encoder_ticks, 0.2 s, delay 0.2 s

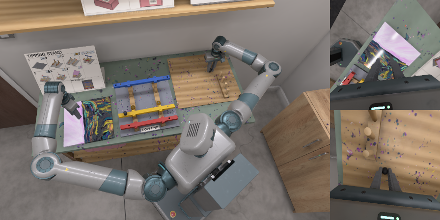R joints 100 85 -97 104 -89 92 -133, 471 -587 44, 1 0 -100, 46 89 0, 21. L joints 114 45 -103 84 106 -95 -32, 659 335 184, 0 0 -100, 94 34 0, 36. Torso joints 606. Base. Camera -43 283 1228, 35 -30 -89, -63 -77 1
3184,3018,945,3234,1039,3095,530,21,3340,2556,873,3004,3254,964,1681,36,606,0,0,2048

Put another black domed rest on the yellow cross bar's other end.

3252,2965,922,3384,1084,3121,734,0,3340,2556,873,3007,3255,965,1684,36,607,0,0,2048
